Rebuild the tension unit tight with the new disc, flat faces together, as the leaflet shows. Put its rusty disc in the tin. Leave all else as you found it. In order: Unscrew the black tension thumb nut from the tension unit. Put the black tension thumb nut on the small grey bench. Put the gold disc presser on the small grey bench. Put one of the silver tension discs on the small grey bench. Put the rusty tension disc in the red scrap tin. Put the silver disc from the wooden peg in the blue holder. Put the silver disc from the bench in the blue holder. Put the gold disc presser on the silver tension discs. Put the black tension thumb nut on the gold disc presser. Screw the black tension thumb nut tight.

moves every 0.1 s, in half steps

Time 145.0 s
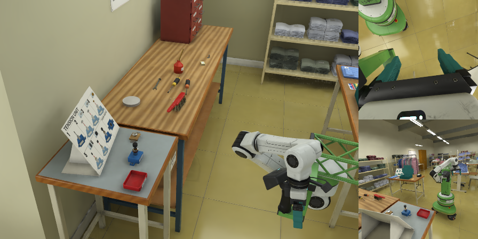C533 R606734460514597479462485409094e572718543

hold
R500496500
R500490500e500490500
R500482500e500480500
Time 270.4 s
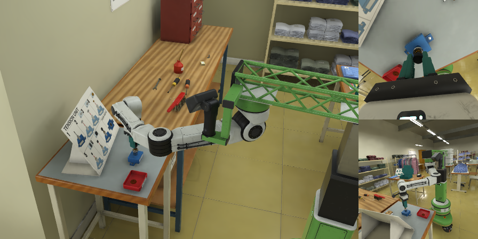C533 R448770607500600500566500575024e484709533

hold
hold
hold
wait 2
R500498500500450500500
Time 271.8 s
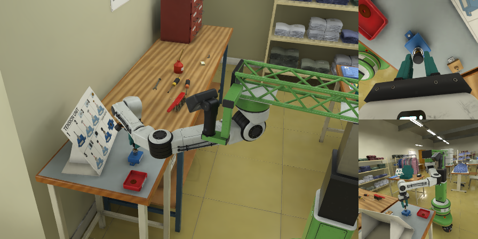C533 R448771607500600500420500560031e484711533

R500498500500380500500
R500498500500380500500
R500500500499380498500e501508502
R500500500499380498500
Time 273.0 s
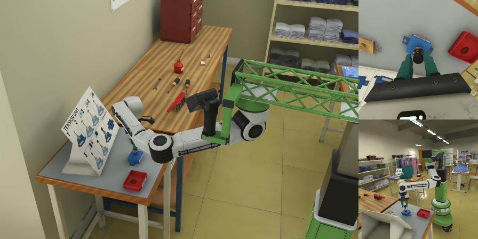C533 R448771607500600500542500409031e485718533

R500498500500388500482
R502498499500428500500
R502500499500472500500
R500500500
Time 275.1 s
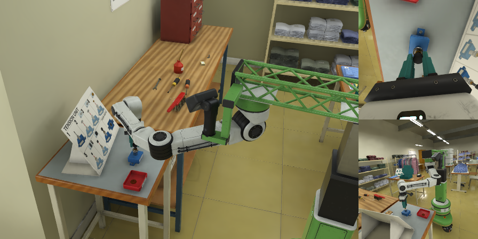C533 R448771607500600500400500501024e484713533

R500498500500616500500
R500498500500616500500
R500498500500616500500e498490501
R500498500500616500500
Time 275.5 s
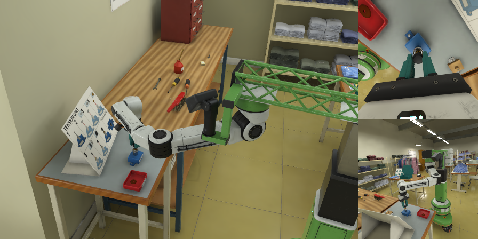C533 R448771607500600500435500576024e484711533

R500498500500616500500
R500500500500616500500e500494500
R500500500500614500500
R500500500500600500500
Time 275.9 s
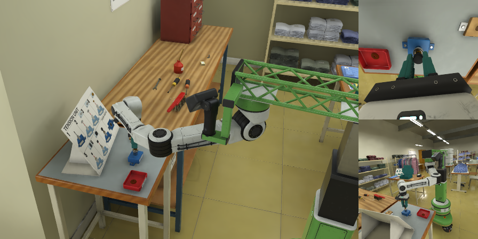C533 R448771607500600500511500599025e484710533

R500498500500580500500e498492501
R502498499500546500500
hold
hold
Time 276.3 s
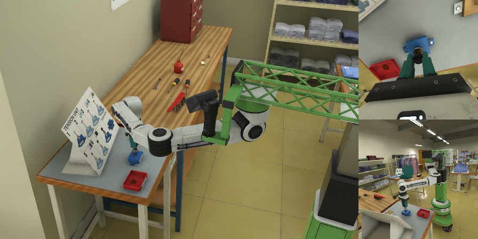C533 R448771607500600500537500593024e484709533

hold
R500498500500504500517
hold
R500498500500502500500
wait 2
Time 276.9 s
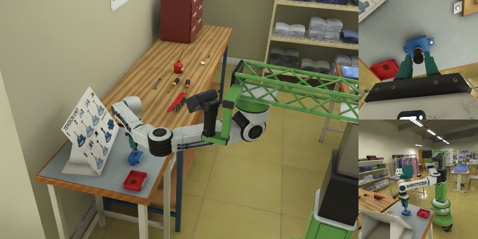C533 R448771607500600500538500592037e484709533

hold
R503500501
Re503522501
Re503534503
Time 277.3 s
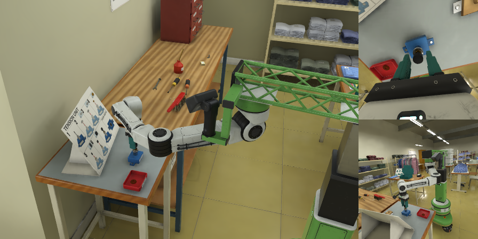C533 R449770608500600500539500592041e484710533

R499494498500500500540e503530503
R499476498500500500540
R500460500503500505540
R503454501508500523540
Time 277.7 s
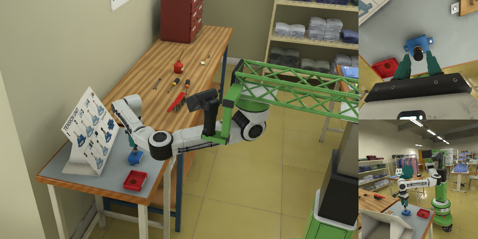C533 R448766607499600501539500592042e484713532

R507454497515500537540
R520454491518500543540
R532456488518500543534
R537462485518500543500e532508430
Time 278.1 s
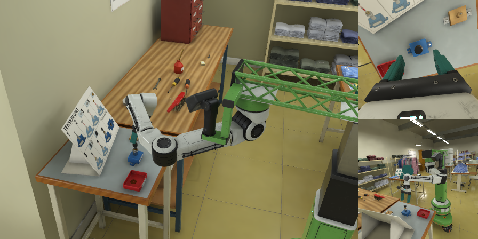C533 R452757606470595513539500592078e489710519

R539470484518500543500e533516438
R535476486518500543500e534520445
R530478488518500543500
R523484492518500543500
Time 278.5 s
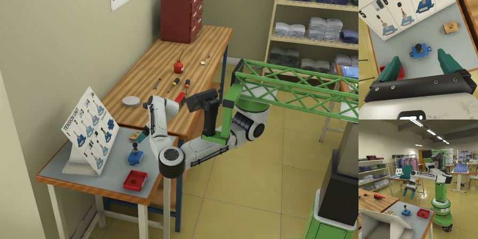C533 R459751603442578524539500592094e496714506

R517486494516500539500
R509492496508500523500
R504496498
R500500500
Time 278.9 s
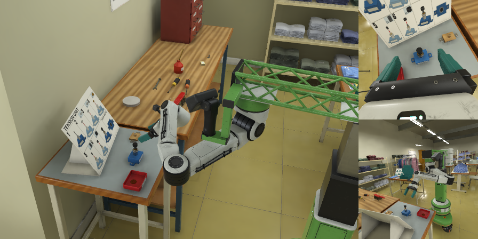C533 R462749602429564529538500592094e499718502

R500500500500500500500
hold
hold
hold
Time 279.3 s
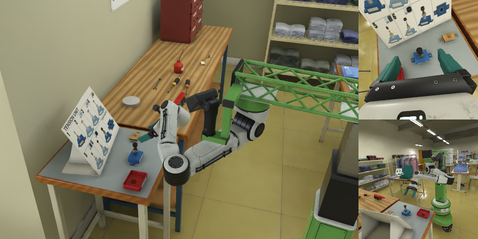C533 R462749602429564529538500592094e499718502

hold
hold
hold
hold
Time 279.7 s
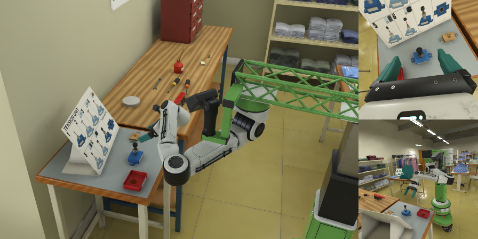C533 R462749602429564529538500592094e499718502

done
